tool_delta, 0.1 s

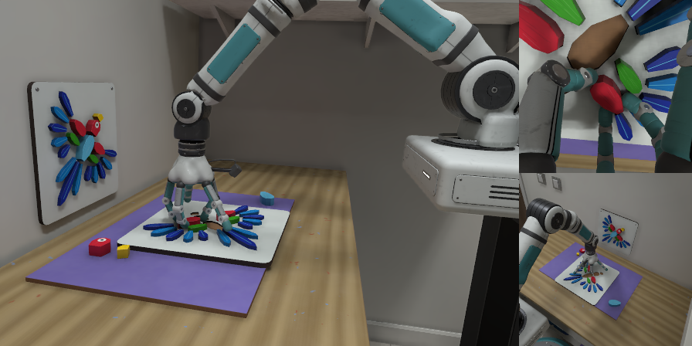R -141 312 846, 1 100 0, -84 1 -54, 40, tips 0 -28 147, 108 -35 133, 17 22 147, -16 23 146, -109 -36 132. Base. Camera 350, 1 23 97, 100 -5 0

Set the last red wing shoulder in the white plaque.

R500500502499500501498t500501500i500500500m499500500r501499500l499500500 B500500500
